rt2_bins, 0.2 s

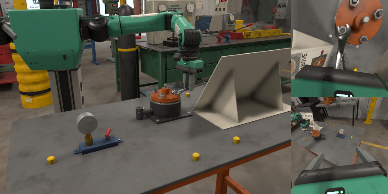R 444 -82 336, 47 70 -53, 82 -58 -4, 110. L 426 645 104, 1 0 -100, -85 -53 0, 20. Base. Camera 1394 374 426, -94 8 -35, 9 100 -2

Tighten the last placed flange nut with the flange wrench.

0 128 128 128 128 128 128 0 136 132 128 128 128 101 255 128 128 128
